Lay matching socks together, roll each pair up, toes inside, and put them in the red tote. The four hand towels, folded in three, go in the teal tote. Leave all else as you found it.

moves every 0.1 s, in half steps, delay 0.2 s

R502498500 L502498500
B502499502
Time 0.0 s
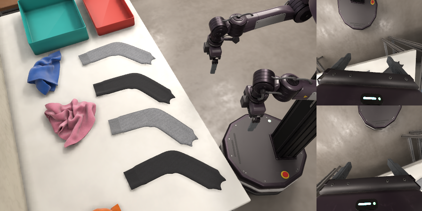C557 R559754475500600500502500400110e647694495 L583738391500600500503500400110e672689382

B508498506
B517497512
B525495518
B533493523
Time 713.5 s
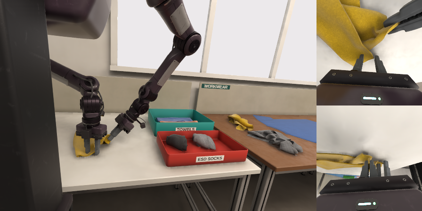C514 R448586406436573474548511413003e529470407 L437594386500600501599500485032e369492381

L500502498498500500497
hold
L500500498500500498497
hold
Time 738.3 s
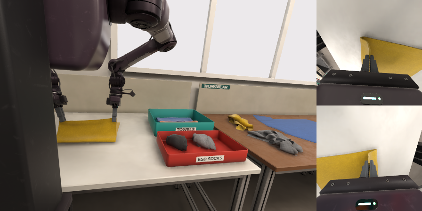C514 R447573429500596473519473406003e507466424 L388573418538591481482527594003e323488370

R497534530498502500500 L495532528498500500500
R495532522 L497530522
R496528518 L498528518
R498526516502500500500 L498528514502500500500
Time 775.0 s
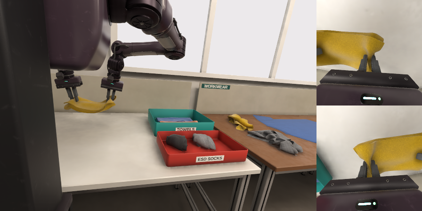C514 R435551447481598511404483479012e518475419 L391551438514598517403516484012e326475380

B500485500
B500477500
B500469500
B500462500
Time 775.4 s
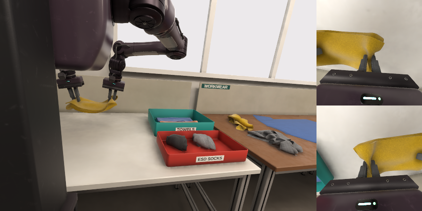C514 R438551447481598511404484479012e521475419 L395551439514598517403517484012e329475380

B500456500
R502498498 B500451500
B500446500
B500442500
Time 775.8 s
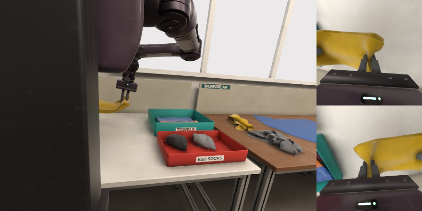C514 R457551451481598511404483479012e537475423 L413551443514598517403516484012e345475384

B499440500
B499438499
B500437499
L500498498 B500436500
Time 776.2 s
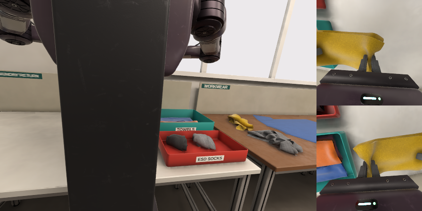C514 R485551457481598511404483479012e569475429 L442551449514598517403517484012e376475390

B500438500
B500440500
B500444500
B500448500
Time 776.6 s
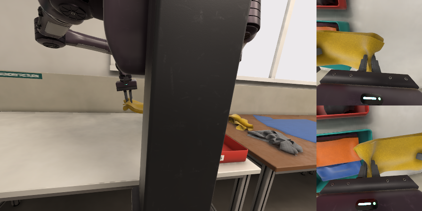C514 R510551462481598511404483479012e589475434 L466551454514598517403516484012e397475394

B500452500
B500458500
B499464500
B500471500
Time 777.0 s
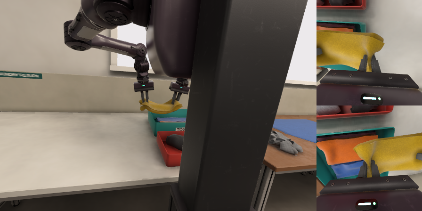C514 R532551467480597511404483479012e612475438 L488551459514598517403516484012e420475399

B500479500
B500487500
hold
hold
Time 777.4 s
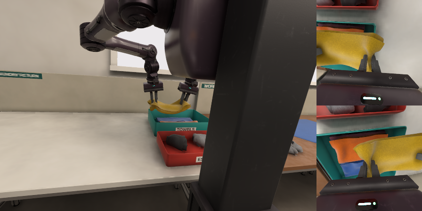C514 R543551469480597511404483479012e625475441 L500551461513598517403516484012e433475402

hold
hold
hold
hold
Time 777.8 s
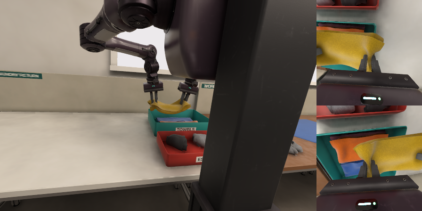C514 R543551469481598511404483479012e626475441 L499551461514598517403517484012e434475402

R514498514 L514498512
R523498531 L523498529
R535500549 L535500547500498500500
R543502561498498500500 L543500557
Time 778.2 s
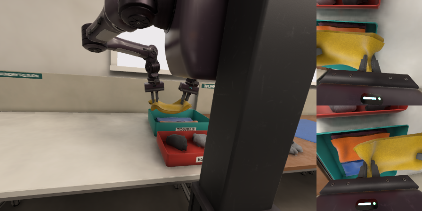C514 R545551472481598511404483479012e627475441 L501551463514598517403517484012e435475403

R545502561 L543500559500498500500
R541500557 L539502555
R533502551 L533502549500498500500
R525504547500498498500 L527502545500498500500
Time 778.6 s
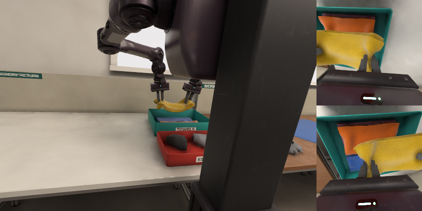C514 R554552485480598509404483478012e629474440 L510552476514598516403517483012e446475412

R519506540 L521506540498498500500
R515510538 L515510538
R513522536498500498500 L511520536
R511532534 L509532534500498502500
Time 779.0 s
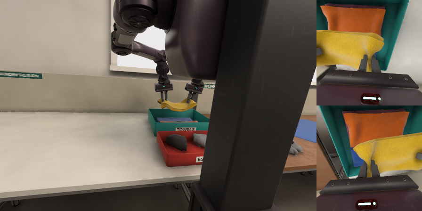C514 R559553496481598508404483478012e627473441 L516554486514598515403517482012e458475419

R505540528500500498500 L505540526
R504544518500500496500 L504542518498500502500
R502544508500500496500 L500544508
R500542502500500496500e466514507 L498542502500500502500
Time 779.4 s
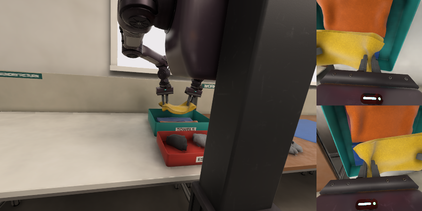C514 R561562503482598507404483478012e621475443 L518561494513598514403516481012e469476422

R498540498e468512507 L496540498498498502500
R498538498500500498500 L496540496498498502500
R498538498498500496500 L498538496498500502500
R500534500 L498534498498500502500
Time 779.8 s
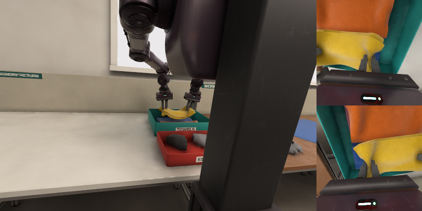C514 R561573505484598506404485478012e615479444 L518572496512599512403514480012e480481423

R500528500 L496532496498498502500
R500526500500500496500 L496528498e590512490
R500524500 L500518506502500502500e568504492
R500520500 L496510502502500502500e524502497
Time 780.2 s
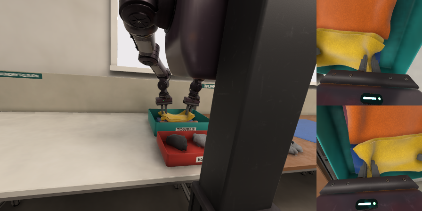C514 R561579505485599505403487478012e611482444 L517580496511599510403513480012e489483422

R500518502 L486520486498498502500e508512494
R498514502 L486518490e516520490
R500510500500500498500 L490510492e516516490
R502506498 L494504492500500502500e506508494
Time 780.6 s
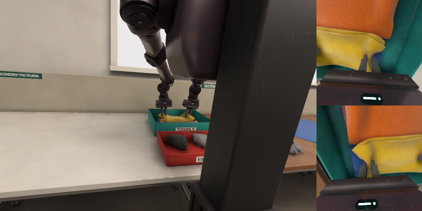C514 R561585507486599505403488478011e605485444 L517585498511599510403513480012e499486420

R502502498 L496500492
hold
hold
hold
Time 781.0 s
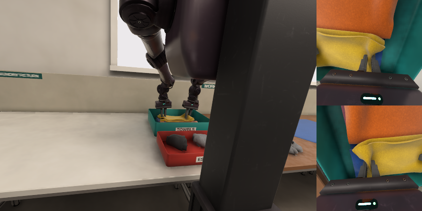C514 R561586507486599504403488478012e604485444 L517586498510599509403512480012e500486420

L494496490
hold
R498496494
hold
R498496494
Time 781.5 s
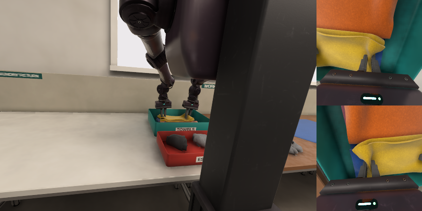C514 R561586507486599504403488478012e604485444 L517586498510599510403512480012e500486420

hold
hold
R500496494500500500540 L492496488500500500540
R502496494500500500540 L490496486500500500540e482492506
R502498496500500500540 L490494486500500500540e480490508
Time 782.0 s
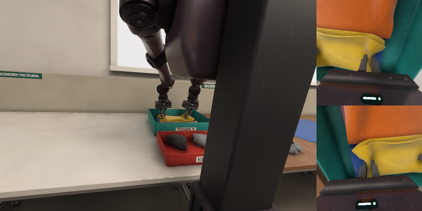C514 R561586507486599504403488478012e604485444 L517586498510599509403512480012e500486420

R502498496500500498540 L490494488500500500540e486494504
R500498496500498498532 L492494488500500500540
R502496496 L492494488500500500540
R504496494500500500500 L494496488
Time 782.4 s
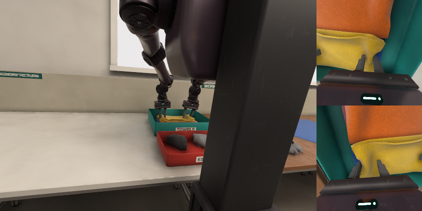C514 R562586507487599504403488478054e604485444 L515586498510599509403512480031e495484422

L494496488
R504498496 L492496490
R504498496 L490496490
R504498496 L490496490
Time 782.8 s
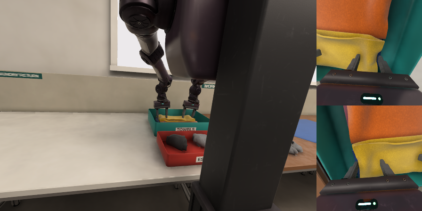C514 R563586507487599504403488478064e604485444 L514586497510599509403512480064e492482422

R506496496 L490494490
R506496496 L492496490
R506494496 L492496492
R506492496 L490494490
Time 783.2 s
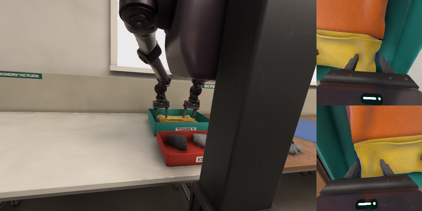C514 R564585508487599504403488478064e605485444 L512585496510599509403512480064e489481423

R508490496 L488490490
R508488496 L488488490
R506486496 L490486490
R504490496
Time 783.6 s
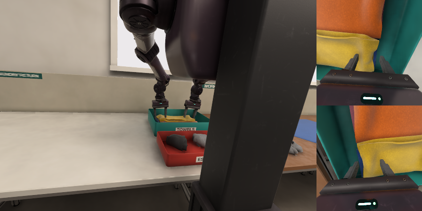C514 R566584508487599504403488478064e607484444 L511584496510599509403512480064e485480423

L496494492
hold
hold
L498498494
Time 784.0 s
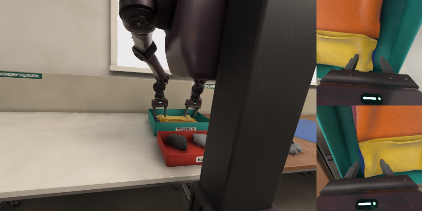C514 R566583508487599504403488478064e608484444 L510583495510599509403512480064e483479423

hold
R498492494 L498494494
R500486494 L498488494
R502478494 L498480492
R502470492500500498500 L498470492
R500464490 L498464490500500502500
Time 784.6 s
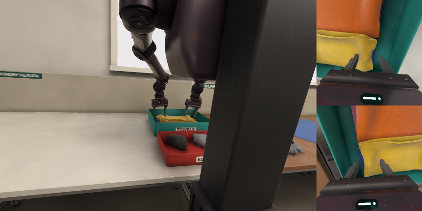C514 R566582508487599504403488478064e609483444 L510582495510599509403512480064e483478424

R500460490500500498500 L496462490
R502458488 L500460488
R500456486502500500500e518478500 L498456486500498502500
R502456480e524476499 L500456480
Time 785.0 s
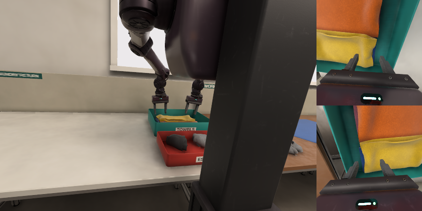C514 R567575507488599504403489478064e613480445 L510575495509599509403511480064e478473424

R505452476504500500500 L501452474502500500500
R505450470 L503450470504500500500
R503446466502500500500 L503448466
R503452468 L505452466502500500500
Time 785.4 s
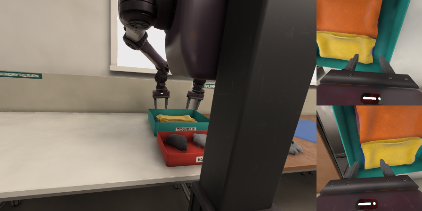C514 R568565504488599506403489478064e621475443 L511565491508599510403510480064e471465424

R503462474 L503462472
R502476482500500500500 L500476482
R500490492
hold
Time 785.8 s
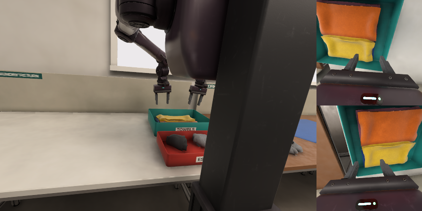C514 R569555497488599507403490478064e628472441 L512555485508599513403510480064e463459422

hold
hold
hold
L498496494
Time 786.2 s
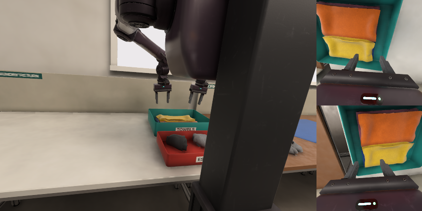C514 R569554497487599507403489478064e629471441 L512554485508599512403510480064e462459422

R498498496 L498496494
hold
L498498496
hold
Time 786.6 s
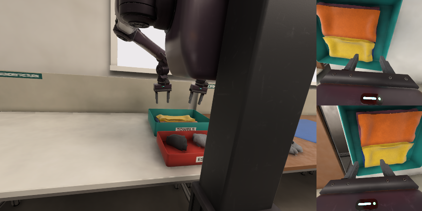C514 R569554497487599507403489478064e629471441 L512554484508599512403510480064e462459421

hold
R496508504500500500460 L500510506500500500460
R492522514500500498460 L504522518500500500460
R489536522500500496460 L507536526498500502460
R487542528500502496500 L507544532
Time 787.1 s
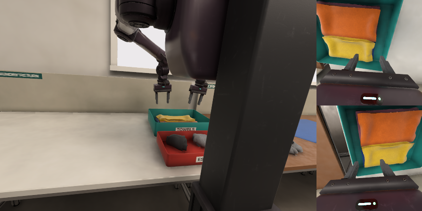C514 R568556498488599507403490478064e629472441 L512556485508599512403510480064e463459422

R489544528 L507546532498500502460
R491544522498500496464 L505544526498500504469
R494542514 L506542518
R494538510500500498500 L502542512500500502500
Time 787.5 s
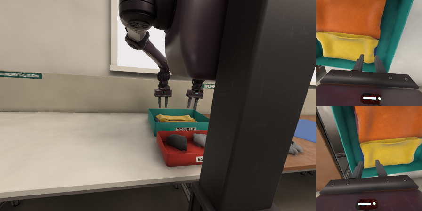C514 R566567505491599506403492478024e617476445 L514567494506599509402508479024e478468425

R496540508 L498542508
R496540506502500498500 L498540504500500502500e576550488
R498536504502500496500 L498536502e574548482
R500532500 L500528500e558542481
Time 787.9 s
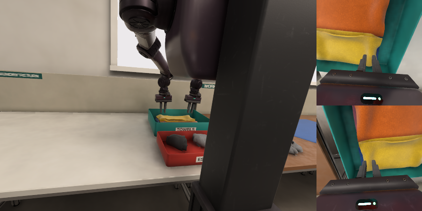C514 R565575507492600505403493478016e611480445 L515576497505600508402507479016e488475424

R500524500 L498522494502500502500e534532485
R500520496 L494518492e518524488
R500516496 L492516490e508518492
R502516496 L492514490e502516494
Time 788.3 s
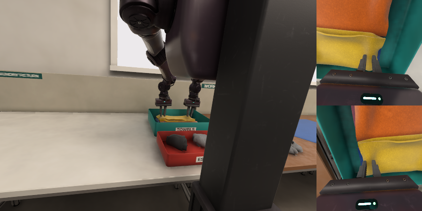C514 R565582508493600506403495478016e605483445 L515583498504600508402505480016e500483421

R504512496 L492512490e502514496
R506508496 L492508490e498510496
R506504496 L492502490e496504500
L492500490e494500502
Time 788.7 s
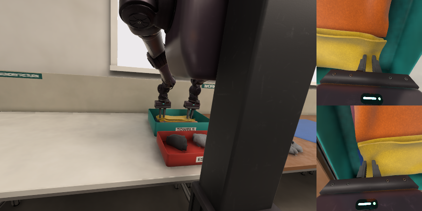C514 R566586508493600506403495478016e603485445 L514586498503600508402505480016e501486420

hold
R500498496
hold
hold
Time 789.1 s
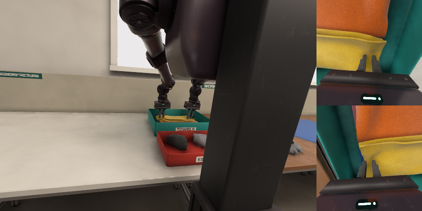C514 R567587508493600506403495478016e603485445 L513587498503600509402505480016e500486420

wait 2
R502498494 L494496490
R504498494 L492496488
R504498494500502500500 L490496486498500500500
R506498494 L490496486
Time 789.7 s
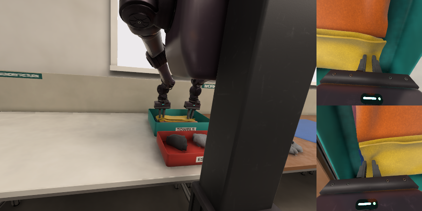C514 R567587508493600506403495478016e604485444 L513587497503600509402505480016e498485421

R508496494 L492494486
R506492494 L492488486
R504480494 L492478486
R502470490 L494468484e474480509
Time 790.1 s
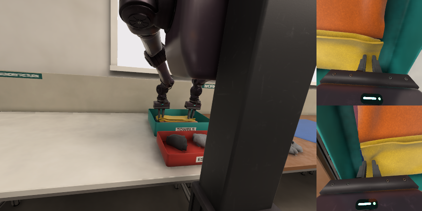C514 R568586508493600506402494479016e605485444 L512587496504600508402505480016e497484421

R503462478498500498500 L499464474498498500500e460478507
R501462464e530480501 L503464462e446476507
R499470456498500500500 L505468452498500498500e440480505
R499478450 L507476448
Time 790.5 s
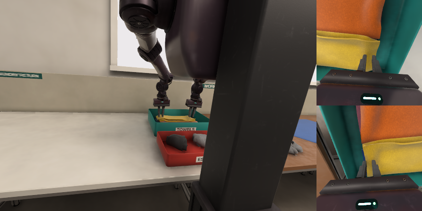C514 R569581506494600505402495479016e610483444 L512581494503600507402505479016e488478424

R499488448498500500500 L509488448498502500500
R501496448 L509496448
R503500448498500500500 L511500448498500498500
R503502446 L509502448
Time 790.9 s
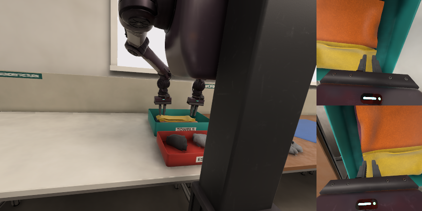C514 R569576497494600504402495479016e620480442 L513576484504600507402505479016e474473423

R501502444498500500500 L509502444498500500500
R501502442 L509502442498500500500e484498498
R501502452 L507502452498500500500
R501502464 L505502466498500500500
